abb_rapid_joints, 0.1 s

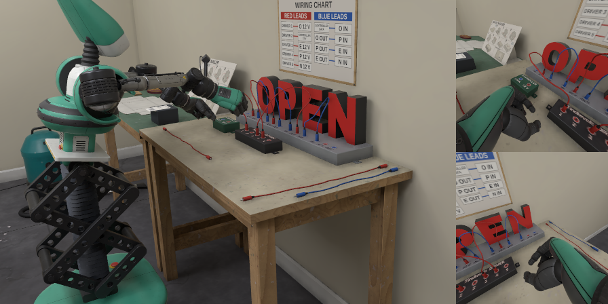R joints 66 115 -52 135 65 -38 107, 488 -361 202, 51 49 -71, 69 -72 0, 6, tips 15 32 125, 16 61 125, 6 43 74, -10 40 66, -22 40 59. L joints 97 14 -95 111 32 -106 166, 525 -56 108, 60 -37 -71, -52 -85 0, 8, tips 16 -30 124, 15 -63 125, 6 -43 74, -10 -41 66, -21 -40 60. Torso joints 178. Base. Camera -259 -1800 578, 41 86 -31, 89 -45 -6
T_ROB_R: MoveAbsJ [66.0,114.5,-51.7,134.8,64.9,-37.9,107.2], vmax, fine, tool0;
T_ROB_R: g_MoveTo 5.5;
T_ROB_R: Set_thumb [14.9,31.8,124.8];
T_ROB_R: Set_index [15.7,61.4,125.4];
T_ROB_R: Set_middle [6.2,43.4,74.4];
T_ROB_R: Set_ring [-9.6,40.3,65.5];
T_ROB_R: Set_little [-21.7,39.6,59.3];
T_ROB_L: MoveAbsJ [97.4,13.6,-94.9,110.9,31.6,-106.4,165.7], vmax, fine, tool0;
T_ROB_L: g_MoveTo 8.4;
T_ROB_L: Set_thumb [15.5,-29.9,124.0];
T_ROB_L: Set_index [15.4,-63.2,125.4];
T_ROB_L: Set_middle [6.5,-43.3,74.0];
T_ROB_L: Set_ring [-9.7,-40.7,66.4];
T_ROB_L: Set_little [-21.1,-39.6,59.5];
Set_torso [177.5];
Set_base [0.0,0.0,0.0];

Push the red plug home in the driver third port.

T_ROB_R: MoveAbsJ [65.9,114.5,-51.8,134.8,64.9,-37.7,107.2], vmax, fine, tool0;
T_ROB_R: Set_thumb [14.9,31.6,124.2];
T_ROB_R: Set_index [15.0,61.6,125.3];
T_ROB_R: Set_middle [6.1,43.3,74.5];
T_ROB_R: Set_ring [-9.6,40.4,65.3];
T_ROB_R: Set_little [-21.6,39.6,59.4];
T_ROB_L: MoveAbsJ [97.4,11.5,-94.6,107.7,31.3,-104.2,163.8], vmax, fine, tool0;
T_ROB_L: g_MoveTo 8.2;
T_ROB_L: Set_thumb [15.9,-29.7,123.8];
T_ROB_L: Set_index [15.3,-63.0,125.4];
T_ROB_L: Set_middle [6.3,-43.4,73.9];
T_ROB_L: Set_ring [-9.8,-40.7,65.8];
T_ROB_L: Set_little [-20.8,-39.6,59.7];
Set_base [0.0,0.1,0.0];
